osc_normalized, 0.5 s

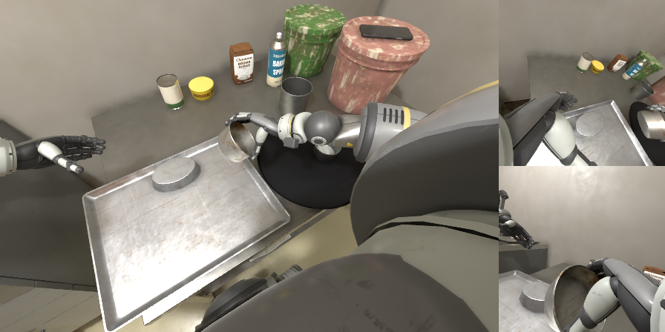R 512 -196 155, 23 65 -73, 92 10 38, 81, tips 13 -16 100, 18 92 101, 3 90 105, -11 88 102, -23 85 87. L 588 108 212, -43 -76 -49, -87 20 45, 81, tips 13 25 95, 18 -103 96, 3 -103 96, -11 -104 94, -24 -100 76. Camera 199 -37 563, 47 -29 -83, -52 -86 0

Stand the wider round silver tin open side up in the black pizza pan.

[-0.096, -0.531, -0.141, -0.493, 0.221, -0.103, -0.99, 0.000, 0.000, 0.000, 0.000, 0.000, 0.000, 0.000, 0.000, 0.000, 0.000, 0.000, 0.000, 0.000, 0.000, 0.000, 0.000, 0.000, 0.000, 0.000, 0.000, 0.000, -1.00, 0.000, 0.000, 0.000, 0.000, 0.000, 0.000, 0.000, 0.000, 0.000, 0.000, 0.000, 0.000, 0.000, 0.000, 0.000]
